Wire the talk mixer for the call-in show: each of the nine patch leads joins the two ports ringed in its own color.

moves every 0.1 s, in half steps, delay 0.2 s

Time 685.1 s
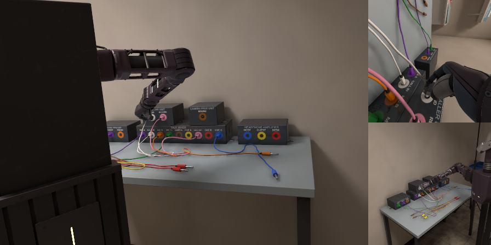C511 R452565595528563573407499536000t513534604i514547605m505537559r492534552l483533547e494506506

R502496510t502517493i503483493m500500497r500500498l500500498
R502498510t501518492i503483492r500500498l500500498
Rt501511495i502489495m500500498r500500498
Rt500505498i500495498m500501498r500501498l500501499
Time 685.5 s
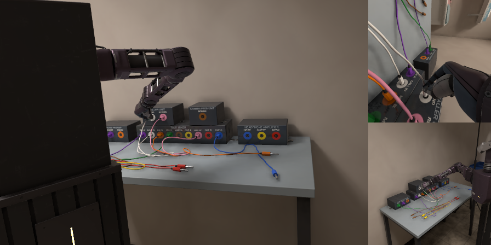C511 R452564596527563573407499536000t514536603i515545604m505537556r492534550l482534545e493505507

R503504507t499503499i499497499m500501500r500501499
R503504507499500498500m500500501r500501500l500500501
Ri500496499m500499502r500500501
hold
hold
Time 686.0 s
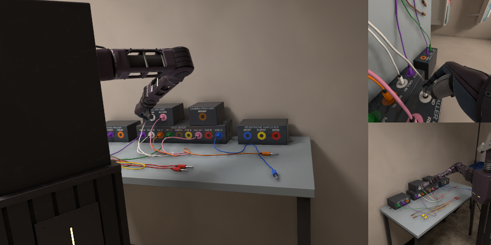C511 R452564596527563573406500535000t514535603i514545604m506537555r492535549l482534545e493505507

R504506509
R508508512
R510508517
R514508524m500500499
R517510532l500500499
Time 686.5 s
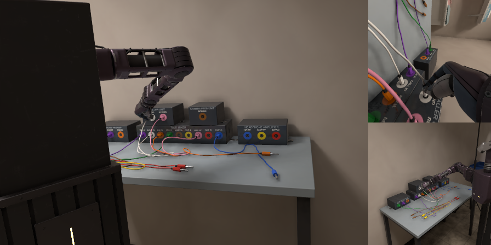C511 R452564596527563573406500535000t514535603i514545604m506537556r492535550l482534545e493505507

R518510538t499505499i501495498r500501499
Rt498506498i501494498m500501499l500501499
Rt496502500i501496499
R508516523t496499500i500498499m500499500l500500501
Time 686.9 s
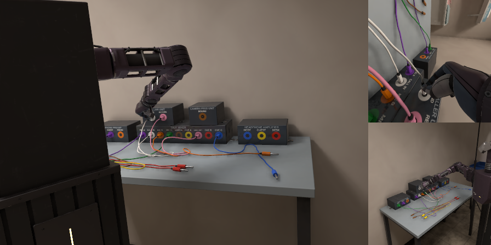C511 R453563597527563573406499535000t520537602i514545605m506537555r492535549l482534544e492504509

R502516514t499497501i500500499m500499501r500499501l500499501
R500512496t503497500i499503500
R498510490t503496500i499506501
R494508487t502490501i499510501m500500502r500500502l500500501
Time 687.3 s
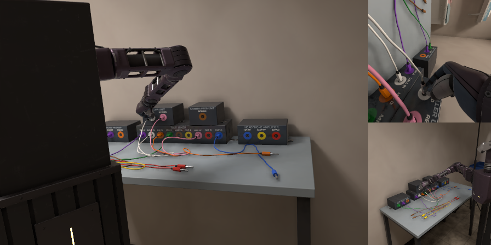C511 R453563599527563573406500535000t513533603i514546604m506537556r492535550l482534545e492505509

R493502486t502490501i500508500r500499504l500500502
Rt499492501i499507500l500500503
Rt498497500i500502500m500500502r500500503
R497498499t498500500i500499500r500500502l501499503
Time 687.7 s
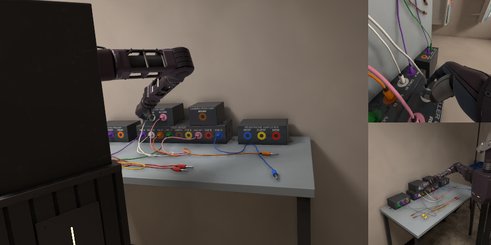C511 R452565596528563573406500535013t515522604i513558605m506537558r492534553l481534548e493505507

Rm500500502
Rm500500502
hold
Rm500500502
hold
Rm499500502
R496500497
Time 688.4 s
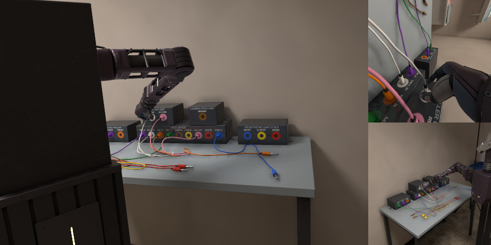C511 R452564596528563573407500536011t513522604i513556605m505536562r492534555l482533550e493505507

R495502494
R496502491
R497500493
hold
hold
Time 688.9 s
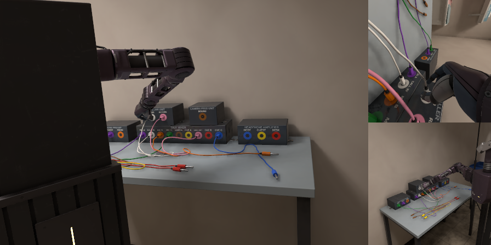C511 R452565595528563573407500536011t513522604i513556605m505536562r492534555l482533550e494506506

Rt500504500i500496500
hold
Rt500504500i500496500
Rt499504500i500496500
Ri500496500
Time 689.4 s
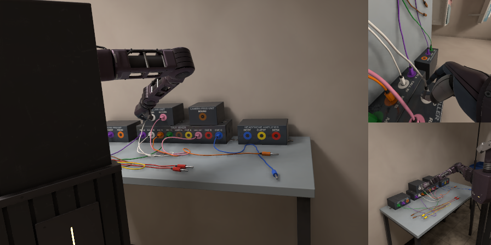C511 R452565595528563573407500536006t513526604i513553605m505536562r492534555l482533550e494506506

Rt499504500i500496500
Rt500501500
Rt501510497i501490497m500500498r500500499l500500499
Rt501504499i501495499m501500500r499500500l500501500
